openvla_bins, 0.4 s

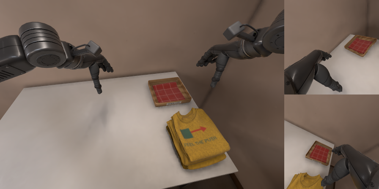R 235 -79 442, -17 65 74, -8 -75 65, 96, tips 15 -12 123, 21 104 125, 4 106 125, -12 106 121, -28 102 104. L -142 -59 466, 19 64 75, -17 77 -62, 96, tips 15 12 123, 21 -104 125, 4 -107 126, -12 -107 121, -28 -104 102. Base. Head 0 42. Camera 1347, 0 -69 -72

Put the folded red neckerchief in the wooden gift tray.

done
